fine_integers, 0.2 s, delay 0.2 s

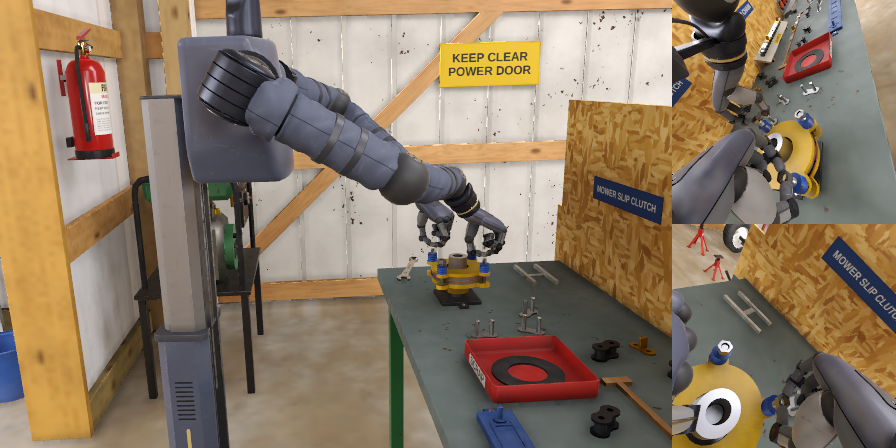R 576 151 124, -1 0 -100, 96 28 -1, 5, tips 18 32 107, 18 60 108, 7 45 64, -10 42 57, -22 41 52. L 466 250 124, 1 0 -100, -64 77 0, 5, tips 18 -32 106, 18 -60 108, 7 -44 65, -10 -42 57, -22 -41 52. Base. Camera 254 -1214 553, -3 97 -24, 100 2 -3
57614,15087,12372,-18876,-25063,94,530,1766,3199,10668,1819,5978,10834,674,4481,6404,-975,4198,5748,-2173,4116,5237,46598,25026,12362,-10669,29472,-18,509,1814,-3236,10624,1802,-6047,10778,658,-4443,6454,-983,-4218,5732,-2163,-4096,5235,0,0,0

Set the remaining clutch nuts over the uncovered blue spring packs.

57799,15041,11969,-18872,-25073,68,0,1734,3397,10547,1910,5463,10600,675,4483,6396,-982,4213,5735,-2142,4119,5228,46491,25047,11956,-10676,29471,-34,0,1827,-3453,10508,1915,-5638,10617,659,-4452,6456,-997,-4151,5791,-2131,-4098,5235,-6,0,2
